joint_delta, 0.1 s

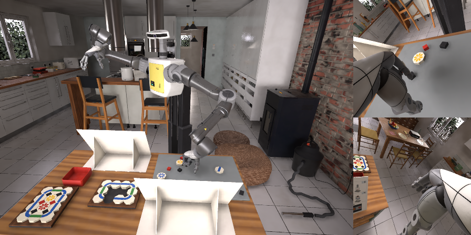R joints 94 59 -48 107 -102 102 -115, 549 -119 1445, 0 0 -100, 100 0 0, 104, tips 9 -10 133, 25 112 135, 7 113 135, -11 113 131. L joints -26 71 3 91 113 -74 -106, 266 603 920, 1 -3 -100, -10 99 -3, 36, tips 13 -14 134, 16 -87 136, 7 -47 80, -11 -43 71. Torso joints 916. Base. Camera 893 1291 1609, -56 -74 -37, -80 60 1

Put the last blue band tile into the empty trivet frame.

R500500500500499500500500 L441505526488503467412500t500500500r500500500 B500500500
